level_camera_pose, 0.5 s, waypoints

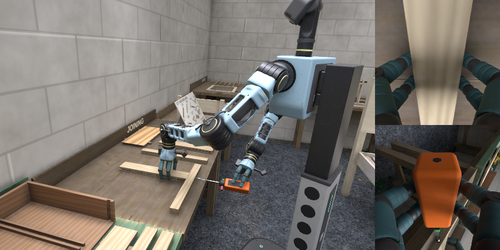R 248 584 958, -49 55 -67, -15 -82 -56, 34, tips 19 -25 130, 19 25 130, -19 25 130, -19 -25 130. L -67 577 1033, -1 100 0, -27 0 -96, 52, tips 18 33 130, 19 -35 131, -19 -35 131, -19 33 131. Base. Camera 1376, 1 31 95, 100 -4 0
R562646489451555433485418444034t500500500i500500500m500500500r500500500 L483644508499600500473500404052t500500500i500500500m500500500r500500500 B500500500

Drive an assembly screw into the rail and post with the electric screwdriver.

R561646490451555433485418444020t499538481i500446454m500447451r500554456 L483644508499600500473500404037t500459481i500559462m500559462r500443463
